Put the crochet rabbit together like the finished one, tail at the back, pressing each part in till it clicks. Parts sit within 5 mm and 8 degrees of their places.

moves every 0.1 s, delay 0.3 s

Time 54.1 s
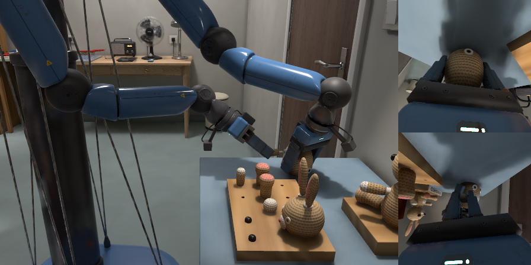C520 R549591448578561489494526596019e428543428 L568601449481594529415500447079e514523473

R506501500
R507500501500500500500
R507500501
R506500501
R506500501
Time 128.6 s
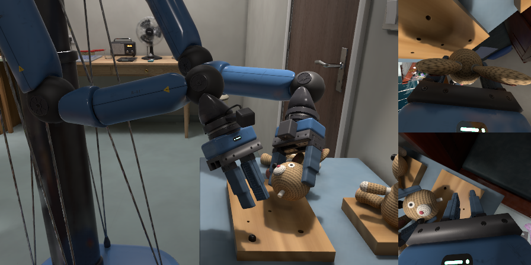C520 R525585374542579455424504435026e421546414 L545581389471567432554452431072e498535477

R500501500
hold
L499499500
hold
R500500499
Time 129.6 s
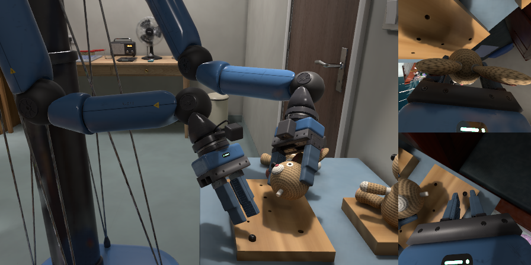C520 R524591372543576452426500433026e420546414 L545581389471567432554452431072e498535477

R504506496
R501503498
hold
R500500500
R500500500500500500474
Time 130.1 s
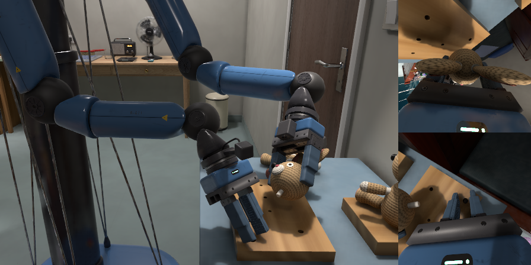C520 R527596369543576452425500433026e423545413 L545581389471567432554452431072e498535477

hold
hold
hold
R500499501
hold
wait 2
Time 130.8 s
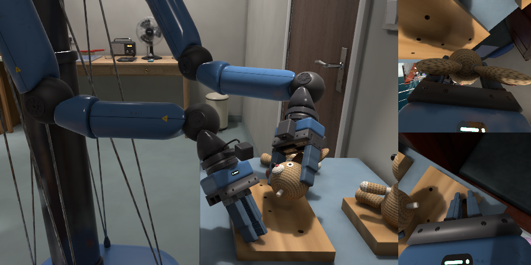C520 R527596369543576452425500433013e423545413 L545581389471567432554452431072e498535477

R500495500
R500490500
R500483500
R501476502501499499500
R508464513504493495500
R516455526506487491500
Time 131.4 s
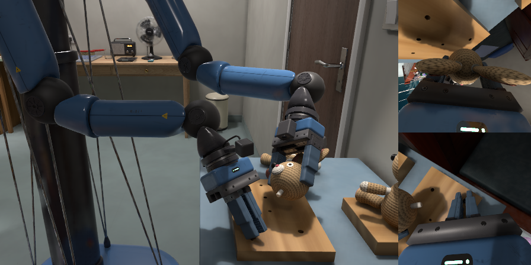C520 R527593369543576452426500433012e423545413 L545581389471567432554452431072e498535477

R521453536508483488500
R524455540509482487500
R520464533507487490500
R514475522504493495500
R507487511502497498500
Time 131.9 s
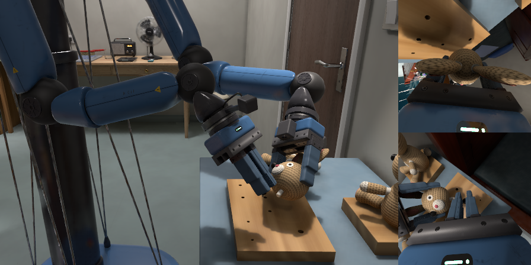C520 R534572381562573470442517420012e421546413 L545581389471567432554452431072e498535477

R502495504
hold
hold
R500500500
hold
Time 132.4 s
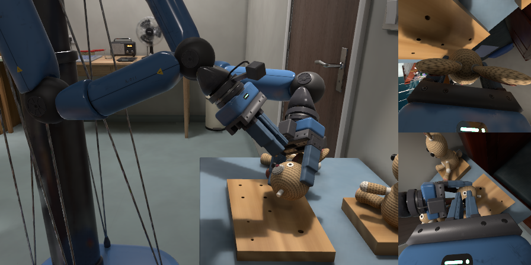C520 R540562390570569481452525416012e423545414 L545581389471567432554452431072e498535477

R501500499
R508499495
R515499491
R514503492
R508506496501500500500
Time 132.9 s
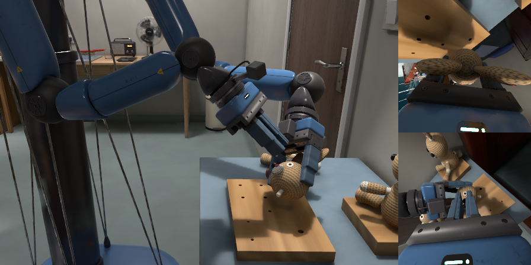C520 R541562389570569481451525416012e425545413 L545581389471567432554452431072e498535477

R503505499
R500501501500500500500
hold
hold
R500500500
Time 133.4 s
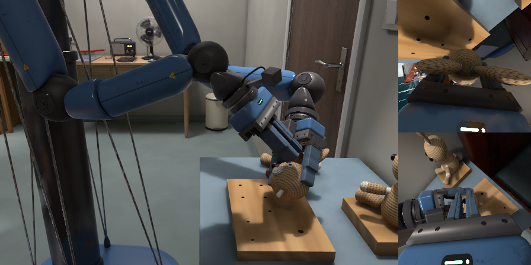C520 R545564387569569481451526417012e429543412 L545581389471567432554452431072e498535477

R501501500
R501503500
R501504501
R501504501
R500504501
R500505501
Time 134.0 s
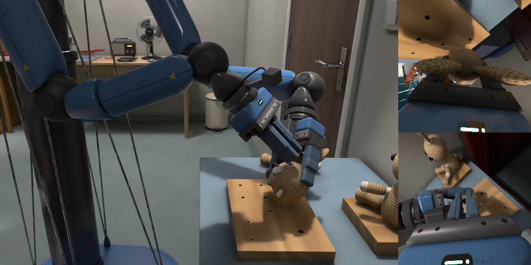C520 R546565387569570481451526417012e429543412 L545581389471567432554452431072e498535477

R501506501
R501505500
R501505500
R501507500
R501508500
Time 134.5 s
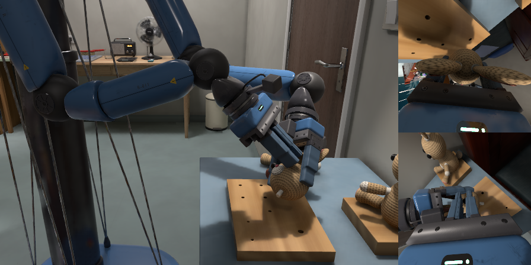C520 R546567388570569481451526417012e428544412 L545582389471567432554453431072e498535477

R502509500
R502510499
R502512499
R503513499
R503514499
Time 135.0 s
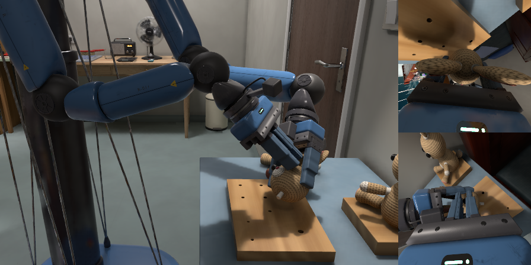C520 R547569388570569481452526417012e428544412 L545583389472568432555454431072e499535477

R499499500500500500500 L500499500500500500500
hold
R500498501500500501500
hold
hold
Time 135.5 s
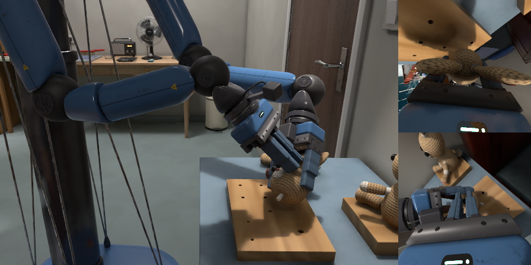C520 R547570388570569481452527417013e428544412 L545583389472568433555454430072e499535477

hold
R499499499499500501512
hold
hold
hold
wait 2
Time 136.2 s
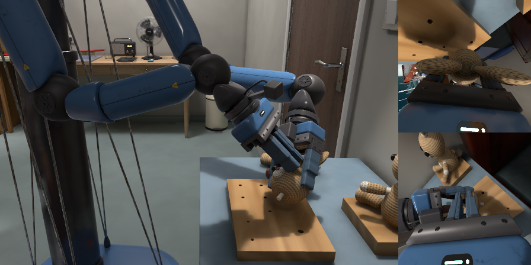C520 R547570388569570481452526416015e429543412 L545583389472568433555454430072e499535477

R498498501
R494493502
R488488503500500500518
R482482505
R479479506 L499498504500501499500
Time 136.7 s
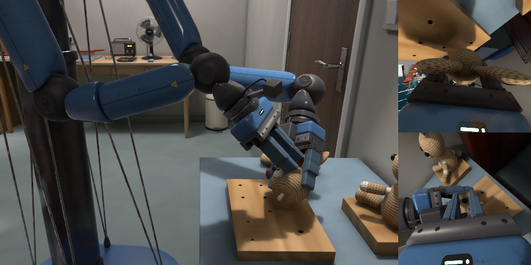C520 R546568388569570481451525416025e428544412 L545583389472568433555454430072e499535477

R482482504500499500500 L499496515502502495500
R488488502 L499494529506505489500
R494494501500499500500 L500492541511509480500
L502491548516512473500
L503491550519512469500
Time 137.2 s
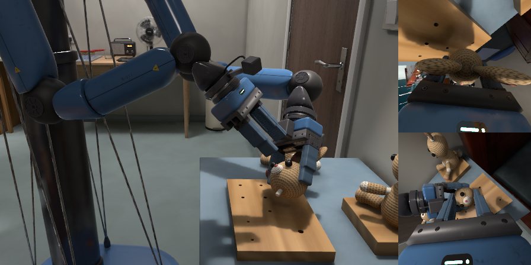C520 R536559390569570482452526416043e422546414 L545582396476574437548453426072e495537481

L504490549521511469500
L504489548523509469500
L505487550524506469500
L505485555524503470500
L504484555522501474500
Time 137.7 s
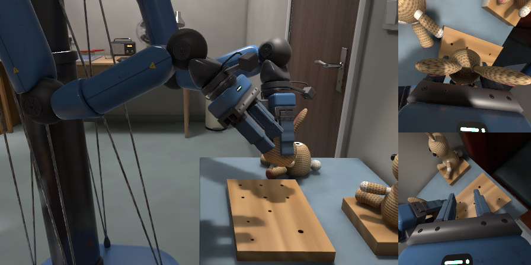C520 R536559390570570482453526416043e421546414 L547577422514594469507468406072e480545490

L502487545515500483500
L501491530508500491500
L501496515504500496500
L500499505
hold
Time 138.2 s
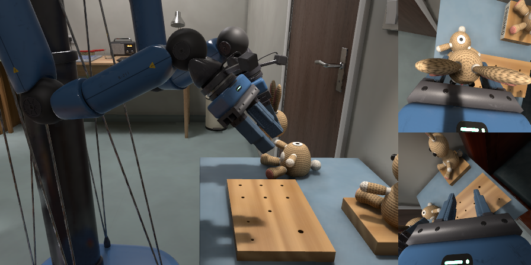C520 R536559390570570482453526416043e421546414 L549569447550587497497498400072e466548501

hold
hold
L510499500
L520499499
L526498499500499500500
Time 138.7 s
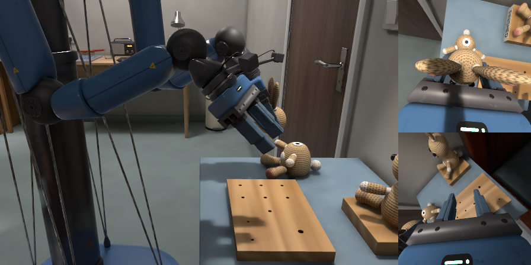C520 R536559390570570482453526416043e421546414 L549569449551586499498500400072e466548501

L529498499
L529500499
L526504500500500501500
L516508500
L506510500
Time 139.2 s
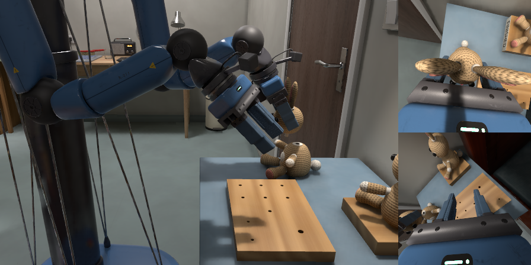C520 R536559390570570482453526416043e421546414 L563569448550586499498500400072e475547495

L501507500
hold
hold
hold
hold
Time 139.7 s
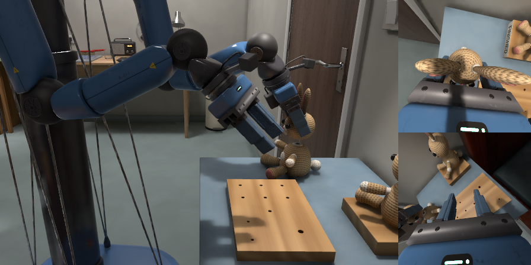C520 R536559390570570482453526416043e421546414 L567573448550587499498500400072e477546494

L500501501
L499503501
L499504501
L500504500
L500504500
L500505500
L500506500
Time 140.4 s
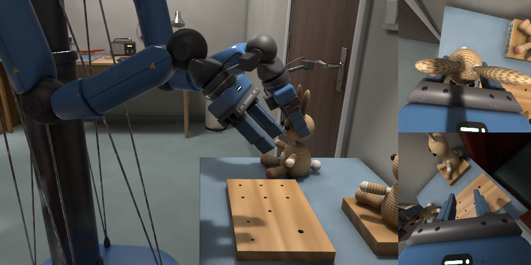C520 R536559390570570482453526416043e421546414 L567574448550587499498500400072e477546494

L500507500
L500508500
L500508500
L501510501
L501512501
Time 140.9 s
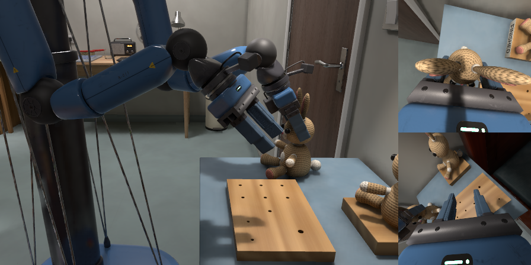C520 R536559390570570482453526416043e421546414 L567576448550586499498500400072e476546495

L502512500
L502512500
L502514501
L503516501
L501502500
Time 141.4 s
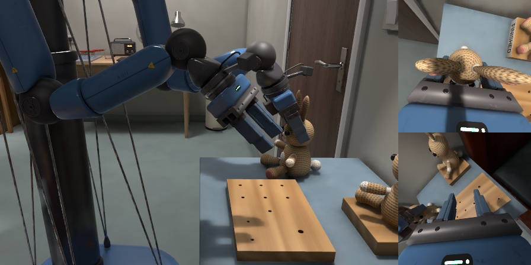C520 R536559390570569482453526416043e421546414 L567577448551586499498500400072e476546495

hold
hold
hold
L501502500500500499500
hold
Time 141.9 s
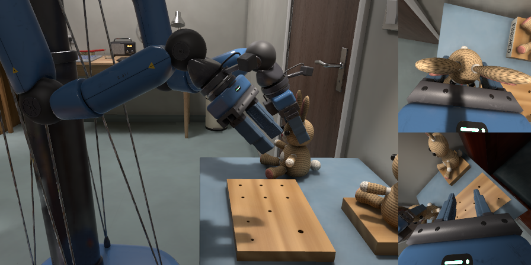C520 R536559390570570482453526416043e421546414 L567577448549587499498500400072e476546495

hold
L501501500
hold
hold
hold
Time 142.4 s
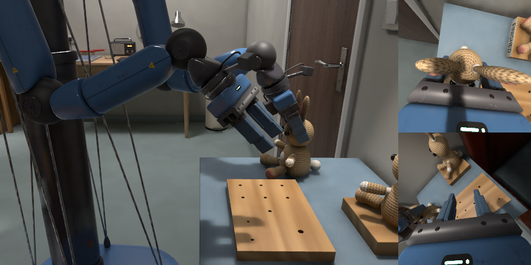C520 R536559390570569482453526416043e421546414 L567577448550587499498500400072e476546495

L501501500500500500520
hold
hold
hold
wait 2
L499498500
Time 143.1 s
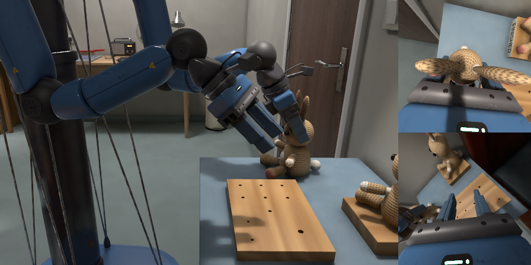C520 R536559390570570482453526416043e421546414 L567578448550587499498500400088e476546495

L496493500
L492487501
L487479500
L484473500
L484469500
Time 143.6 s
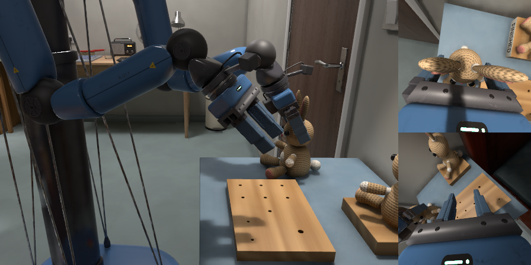C520 R536559390570570482453526416043e421546414 L566575448550587499498500400092e475546495

L486467500
L490471500
L494479500
L498488500
hold
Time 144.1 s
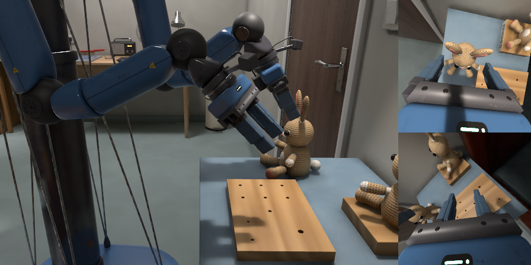C520 R536559390570570482453526416043e421546414 L558559448550586499498500400092e475546494

L500500500
hold
L498500501
L490499507
L481497514
L474495519
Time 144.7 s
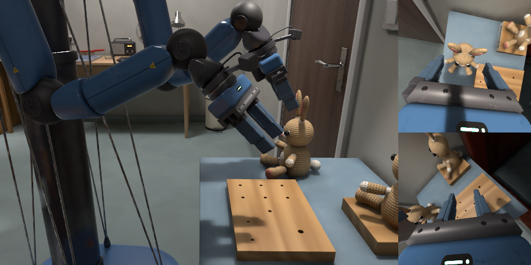C520 R536559390570570482453526416043e421546414 L558556448550587499498500400092e476546493

L471495521
L473496518
L480497514
L489498508
hold
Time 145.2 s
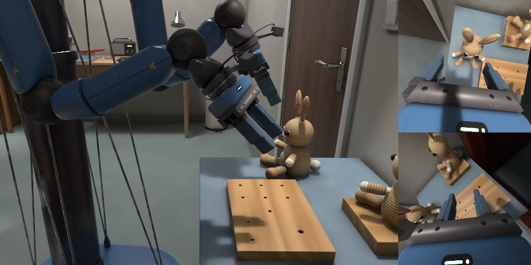C520 R536559390570570482453526416043e421546414 L545554457550586499498500400092e465548502

hold
hold
hold
hold
hold
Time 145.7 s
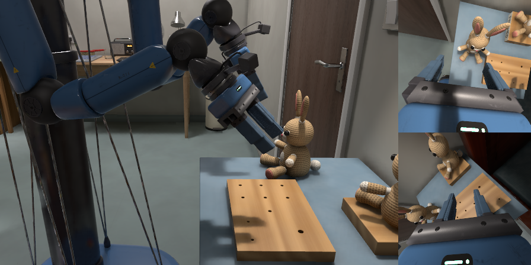C520 R536559390570570482453526416043e421546414 L541553460550587499498500400092e463548504

hold
hold
hold
hold
hold
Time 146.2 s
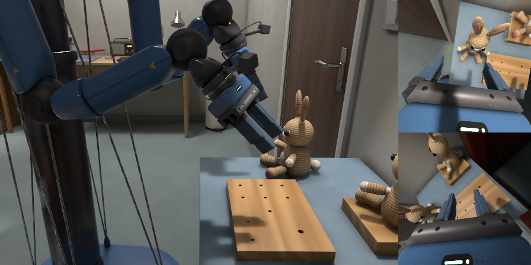C520 R536559390570570482453526416043e421546414 L541553460550587499498500400092e463548504

hold
hold
hold
hold
hold
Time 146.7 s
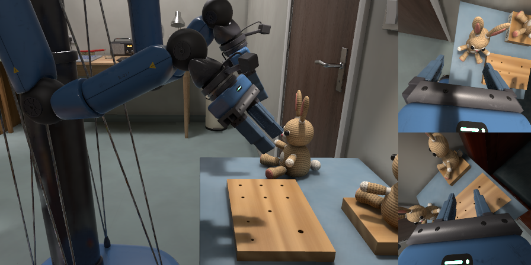C520 R536559390570570482453526416043e421546414 L541553460550587499498500400092e463548504

done
